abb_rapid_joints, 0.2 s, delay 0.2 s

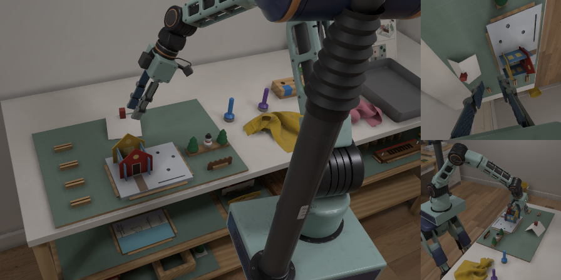R joints 1 37 32 95 10 44 -80, 502 316 157, -5 45 -89, -99 -10 0, 40. Torso joints 343. Base. Camera -451 427 884, 71 -26 -66, -27 -96 8
MoveAbsJ [1.4,37.4,31.6,95.1,10.4,44.1,-79.6], vmax, fine, tool0;
g_MoveTo 40.0;
Set_torso [343.2];
Set_base [0.0,0.0,0.0];

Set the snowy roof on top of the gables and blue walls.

MoveAbsJ [-2.4,46.8,26.9,79.4,7.4,48.1,-75.2], vmax, fine, tool0;
Set_base [-0.1,0.1,0.0];
